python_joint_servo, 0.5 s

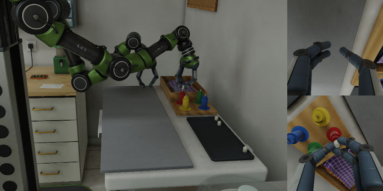R joints -24 50 66 -29 -97 -136, 694 1 111, -14 -1 -99, -86 50 12, 0, tips 0 -9 145, 12 13 146, -12 0 143. L joints -15 14 123 -10 -97 -169, 530 122 80, 0 0 -100, 100 1 0, 19, tips 0 18 145, 12 -17 146, -12 -17 146. Torso joints 548. Base. Camera 342 -1245 513, 12 93 -34, 99 -12 2
right.servo_j([-0.418, 0.874, 1.147, -0.503, -1.687, -2.370])
right.gripper.move(0.000)
right.move_thumb(0.000, -0.009, 0.145)
right.move_index(0.012, 0.013, 0.146)
right.move_middle(-0.012, 0.000, 0.143)
left.servo_j([-0.260, 0.236, 2.141, -0.177, -1.691, -2.954])
left.gripper.move(0.019)
left.move_thumb(0.000, 0.018, 0.145)
left.move_index(0.012, -0.017, 0.146)
left.move_middle(-0.012, -0.017, 0.146)
torso.move(0.548)
base.move(0.000, 0.000, 0.000)

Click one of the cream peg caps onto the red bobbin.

right.servo_j([-0.430, 0.853, 1.167, -0.535, -1.673, -2.365])
right.move_thumb(0.000, 0.001, 0.141)
right.move_index(0.012, -0.005, 0.137)
right.move_middle(-0.012, -0.002, 0.142)
